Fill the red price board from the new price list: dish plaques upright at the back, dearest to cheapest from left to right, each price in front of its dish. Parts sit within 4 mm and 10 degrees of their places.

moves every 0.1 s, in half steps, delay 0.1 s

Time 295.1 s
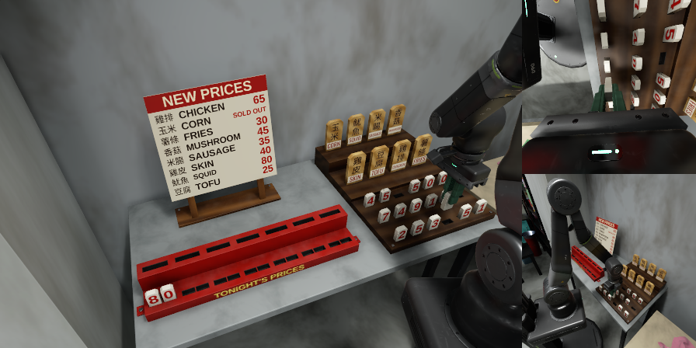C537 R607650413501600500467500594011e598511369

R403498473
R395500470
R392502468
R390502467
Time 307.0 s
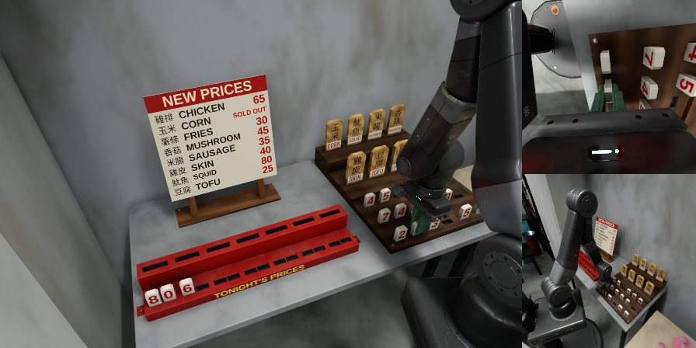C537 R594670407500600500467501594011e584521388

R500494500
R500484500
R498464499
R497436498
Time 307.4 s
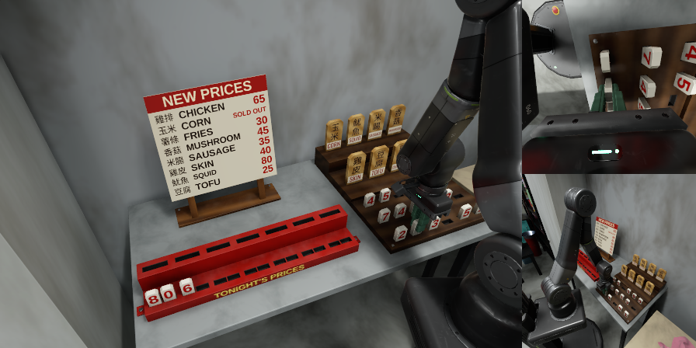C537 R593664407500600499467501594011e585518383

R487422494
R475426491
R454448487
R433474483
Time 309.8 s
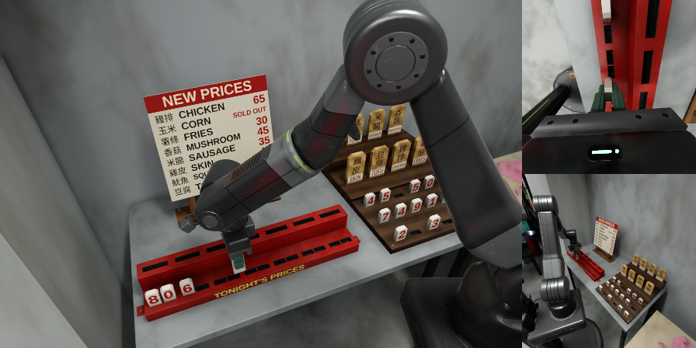C537 R473658374501600500467501594011e532533349

R417510477
R435510482
R455508488
R476506494
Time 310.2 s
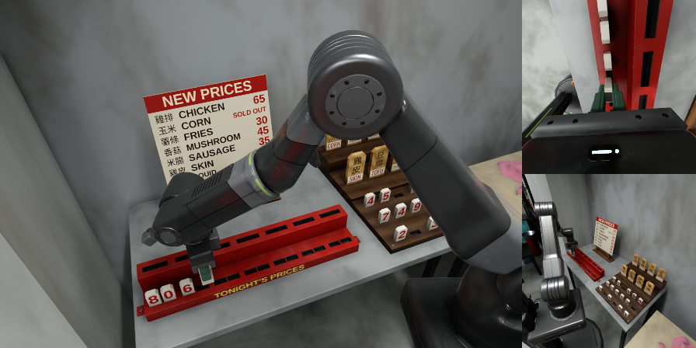C537 R458661370501600500467501594011e524541346

R489504498
R496500500
hold
R502500501
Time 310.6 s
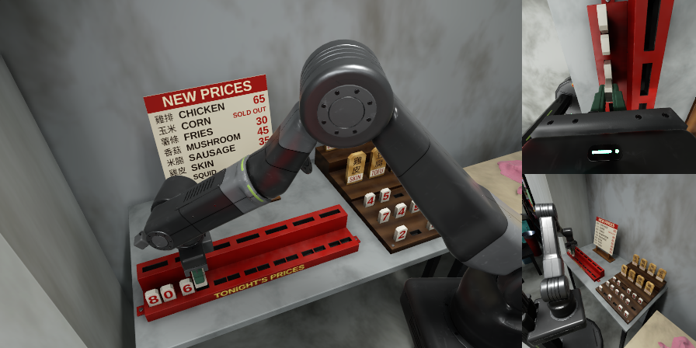C537 R456661370500600500467500594011e523542346

hold
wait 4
R504498500
hold
hold
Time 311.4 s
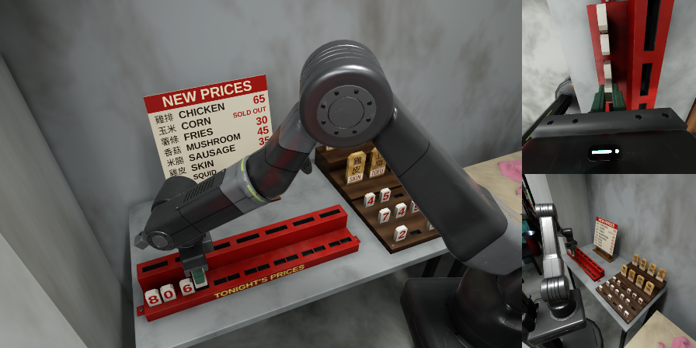C537 R457661370500600500467501594011e523542346

R502498501
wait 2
R502502501
R502508501
R502510501
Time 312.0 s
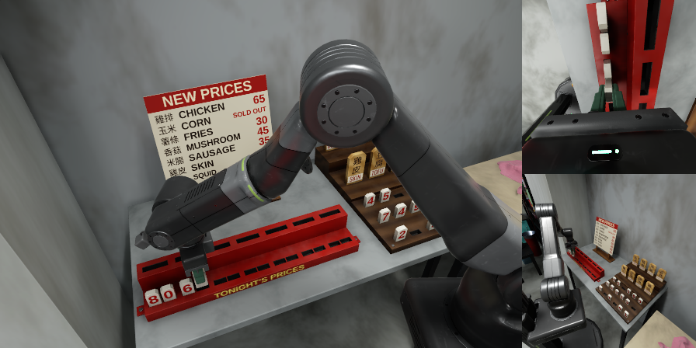C537 R457662370500600500467500594011e522542347

R502510501
R502510501
R502512501
R502510501
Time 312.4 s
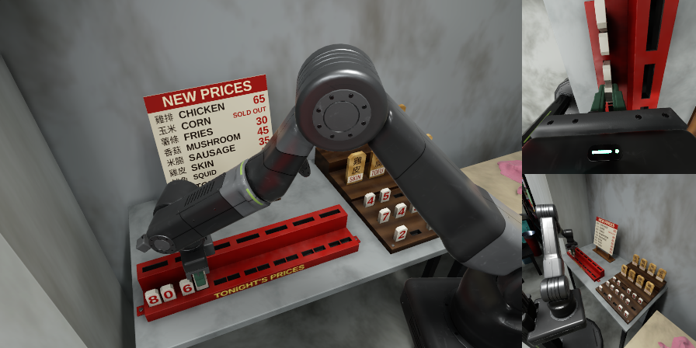C537 R456665370500600500467501594011e521544347

R503510499
R503510499
R500510500502500501517
hold
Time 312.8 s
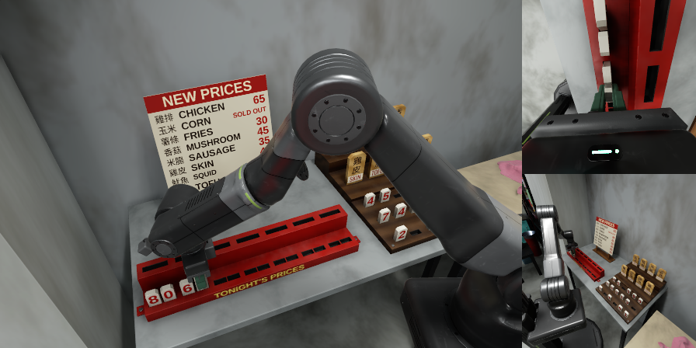C537 R456667370500600500467500594011e520545347

hold
hold
hold
hold
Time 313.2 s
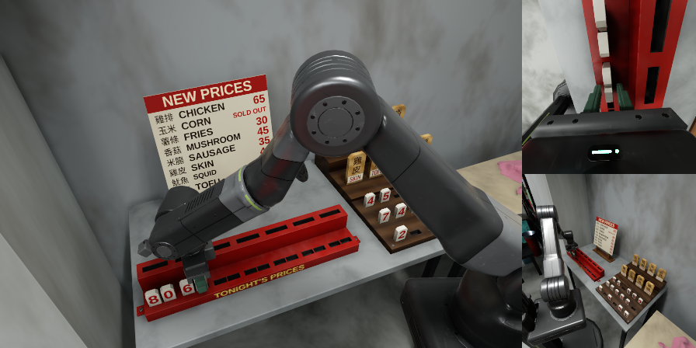C537 R456667370500600500467500594028e520545347

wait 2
R503490499
R504476500
R508452503
R512436508
R525442514
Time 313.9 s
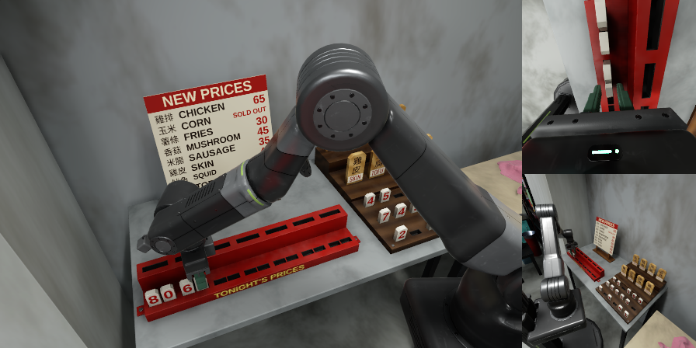C537 R457660370500600500467500594028e525540346

R540462523
R559482534
R575494542
R587500549
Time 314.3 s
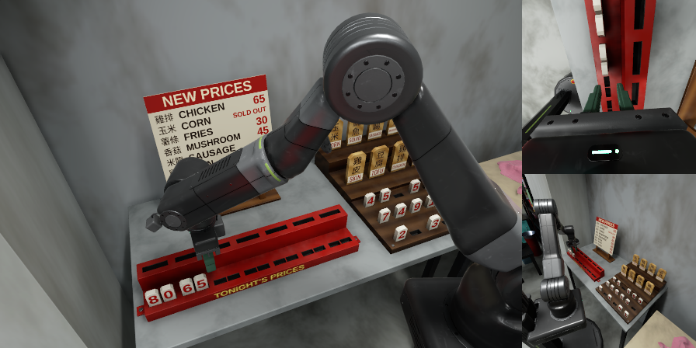C537 R469654377500600500467500594028e533533350

R596500555
R600498555
R602498556
R600500555
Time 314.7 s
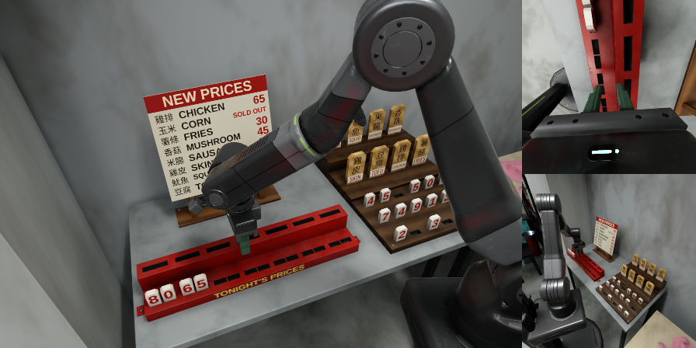C537 R487654388500600500467500594028e543526356

R599500557
R599498557
R602498556
R602500556
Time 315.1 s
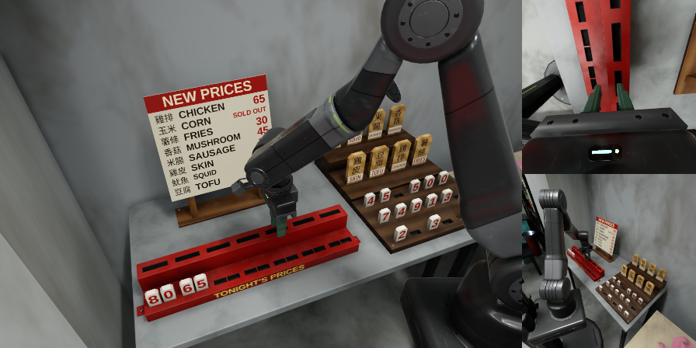C537 R508654400500600500467500594028e553522363

R600500555
R600500555
R600498555
R600498555
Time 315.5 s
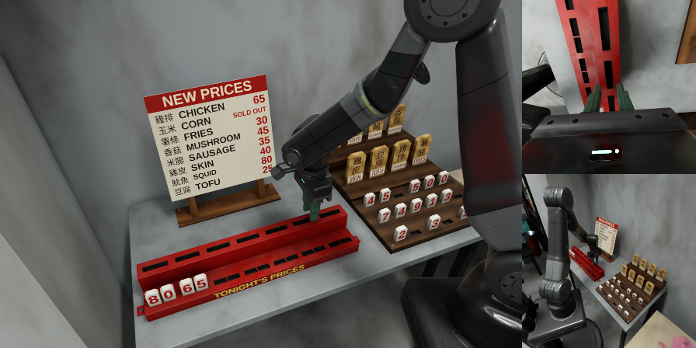C537 R532654414499600500467500594028e562520369

R600500555
R599504557
R599508557
R593512551
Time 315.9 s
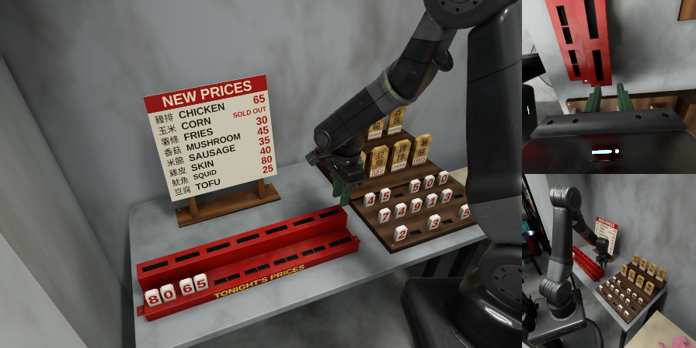C537 R550655425499600500467500594028e571519378

R584514547
R569516537
R553518529
R534514517
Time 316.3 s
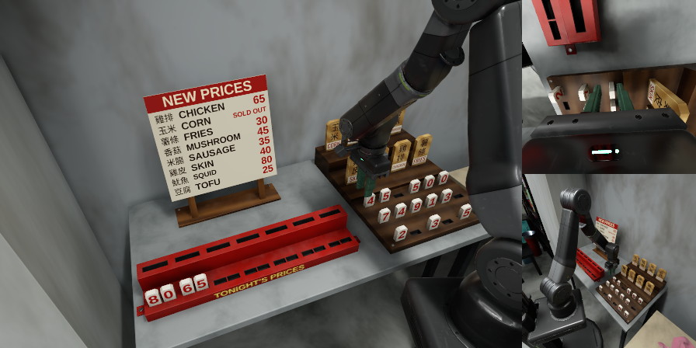C537 R567658434500600500467500594028e576522386

R518510509
R508504503500500500500
R502502501
hold
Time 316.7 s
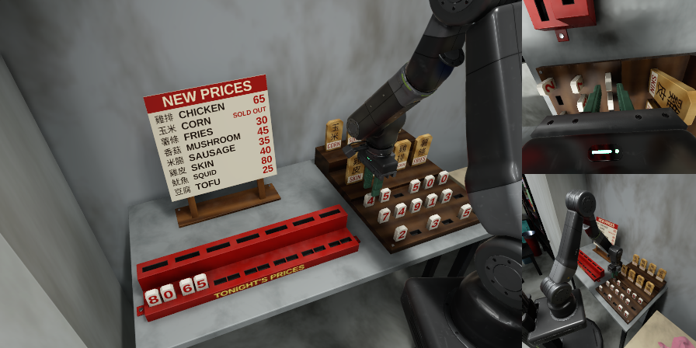C537 R570660436500600500467500594028e577523388

hold
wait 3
R500498496
hold
hold
